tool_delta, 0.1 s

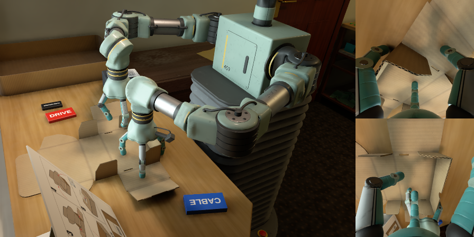R -154 554 824, 0 100 0, 100 0 -6, 103, tips 0 -34 146, 96 55 128, -29 17 146. L -70 626 709, 0 100 0, 9 0 -100, 119, tips 0 67 147, 58 -33 147, -59 -34 146. Base. Camera 1482, 4 55 83, 100 -6 0

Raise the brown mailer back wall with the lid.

R496456498497503527500t500500500i502501498m500500500 L500501516501503501484t500497502i496501502m503503501 B500500500
